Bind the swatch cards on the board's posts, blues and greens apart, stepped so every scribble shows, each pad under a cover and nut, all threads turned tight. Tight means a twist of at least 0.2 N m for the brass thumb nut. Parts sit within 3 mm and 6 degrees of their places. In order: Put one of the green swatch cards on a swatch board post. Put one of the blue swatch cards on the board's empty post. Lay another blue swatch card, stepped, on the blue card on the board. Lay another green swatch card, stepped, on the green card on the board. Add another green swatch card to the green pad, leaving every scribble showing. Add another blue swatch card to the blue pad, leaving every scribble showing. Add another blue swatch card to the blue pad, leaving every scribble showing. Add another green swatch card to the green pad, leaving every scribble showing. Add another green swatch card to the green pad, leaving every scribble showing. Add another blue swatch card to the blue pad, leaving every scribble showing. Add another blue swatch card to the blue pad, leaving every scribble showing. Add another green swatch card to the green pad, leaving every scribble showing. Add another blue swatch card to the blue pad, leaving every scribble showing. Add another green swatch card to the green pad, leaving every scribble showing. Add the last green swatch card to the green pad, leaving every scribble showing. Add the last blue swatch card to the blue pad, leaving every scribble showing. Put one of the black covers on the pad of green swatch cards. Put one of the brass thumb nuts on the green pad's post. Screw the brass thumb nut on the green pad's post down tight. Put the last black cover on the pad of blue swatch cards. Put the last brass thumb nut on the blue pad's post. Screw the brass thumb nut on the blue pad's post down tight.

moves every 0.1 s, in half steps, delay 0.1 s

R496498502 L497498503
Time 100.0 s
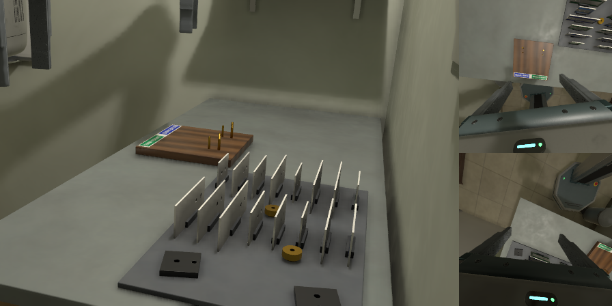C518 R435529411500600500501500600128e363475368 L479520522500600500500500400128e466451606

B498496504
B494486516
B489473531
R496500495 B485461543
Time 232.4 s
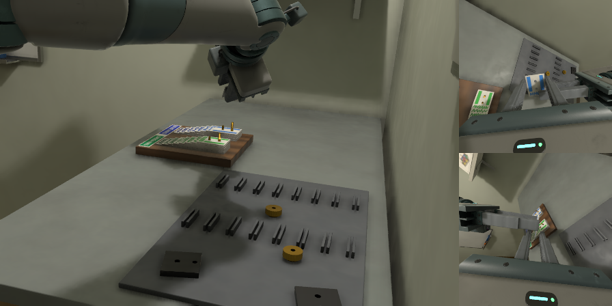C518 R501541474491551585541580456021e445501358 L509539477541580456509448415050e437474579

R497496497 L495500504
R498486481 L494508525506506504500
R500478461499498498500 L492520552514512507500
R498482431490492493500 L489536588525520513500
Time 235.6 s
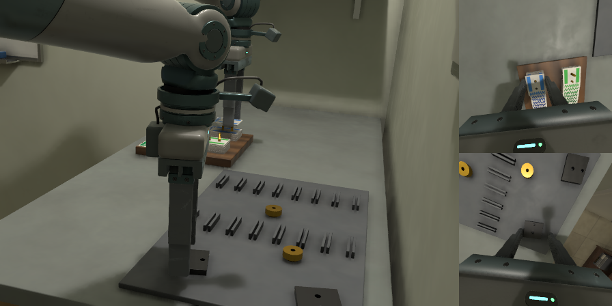C518 R489580392500600500498500400068e422494342 L505571534500600500475500403050e437485583

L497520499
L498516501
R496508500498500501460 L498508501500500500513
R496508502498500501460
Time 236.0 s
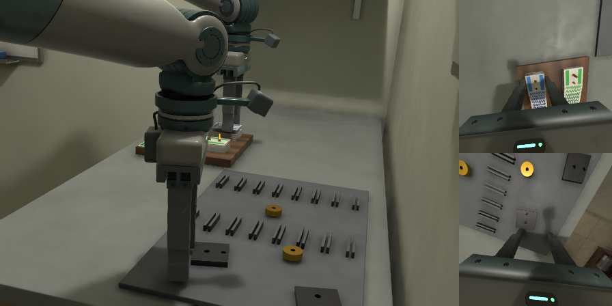C518 R489581392501600501498501400068e422494342 L505574534500600500475500403050e437487583

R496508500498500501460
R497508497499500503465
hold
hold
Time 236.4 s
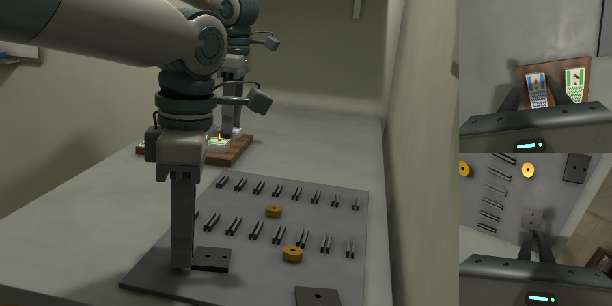C518 R489581392501600501498501400001e422494342 L505575534500600500475500403063e437487583

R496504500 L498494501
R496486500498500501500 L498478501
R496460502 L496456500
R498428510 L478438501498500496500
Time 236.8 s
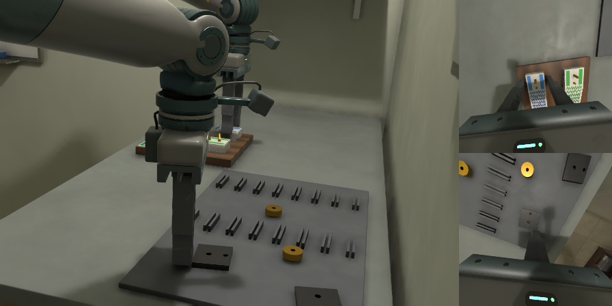C518 R489581392500600501498501400000e422494342 L505574534500600500475500403063e437487583

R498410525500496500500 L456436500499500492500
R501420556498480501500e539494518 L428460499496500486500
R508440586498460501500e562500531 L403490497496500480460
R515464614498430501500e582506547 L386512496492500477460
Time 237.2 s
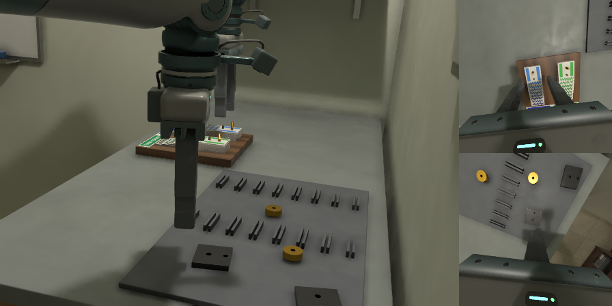C518 R489568396500600501501501400000e423493342 L499565534505600500475501403063e434478591

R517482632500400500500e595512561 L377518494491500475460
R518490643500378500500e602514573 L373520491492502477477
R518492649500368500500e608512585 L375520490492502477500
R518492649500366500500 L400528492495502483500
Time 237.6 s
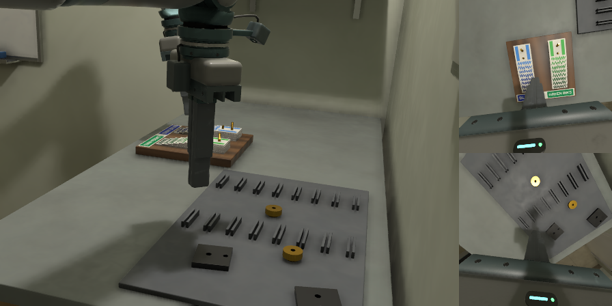C518 R493564418500600500553500415000e438494352 L479567533520598496475501403000e426474606

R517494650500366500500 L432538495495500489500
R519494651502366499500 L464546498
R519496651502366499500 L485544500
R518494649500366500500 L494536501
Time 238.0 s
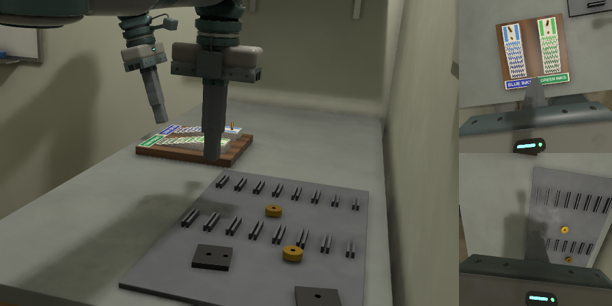C518 R497563444500600500598500481000e457496369 L465573532529596493474500403000e423477612

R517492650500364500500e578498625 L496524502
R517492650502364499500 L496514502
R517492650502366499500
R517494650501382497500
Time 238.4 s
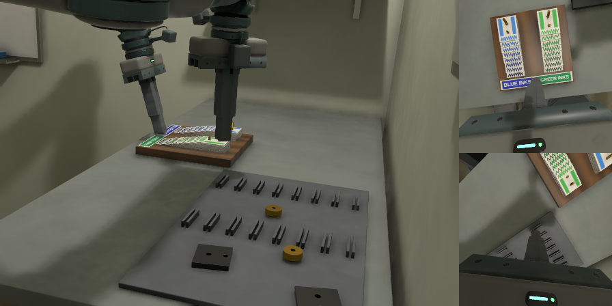C518 R501562471499600500580501560000e471497391 L465579532528596493474500403000e423481612

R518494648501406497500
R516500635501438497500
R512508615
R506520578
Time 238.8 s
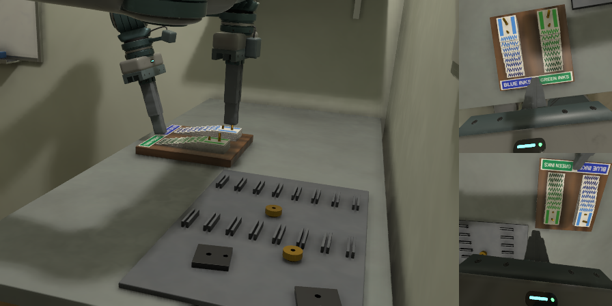C518 R504561497500600500530500595000e479497415 L465579532528596493474500403000e423481611

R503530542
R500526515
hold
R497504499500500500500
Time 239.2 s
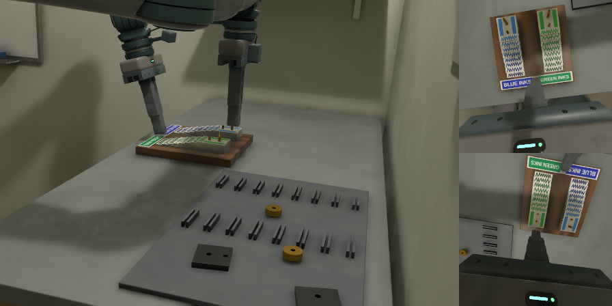C518 R505566507500600500526500597000e481499425 L465579532528596492474500403000e423481611

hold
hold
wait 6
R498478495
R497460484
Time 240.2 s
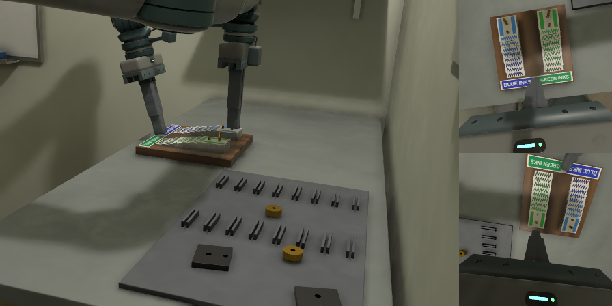C518 R505567507500600500526500597000e481500425 L465579532528596493474500403000e423481612

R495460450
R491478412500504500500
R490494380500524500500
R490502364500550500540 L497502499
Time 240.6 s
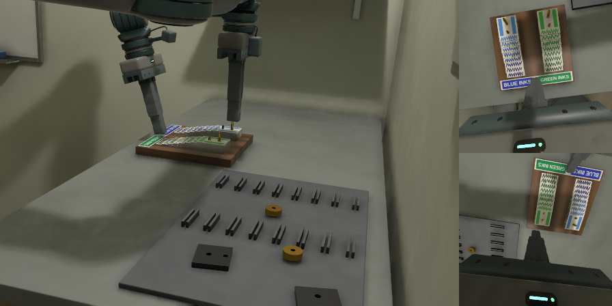C518 R505561499500600500527500596000e480497418 L465579532528596492474500403000e423482611

R488506359500584500540e458502376
R488506359501612502540e452498377
R488506359501630502537
R488508359501636502500
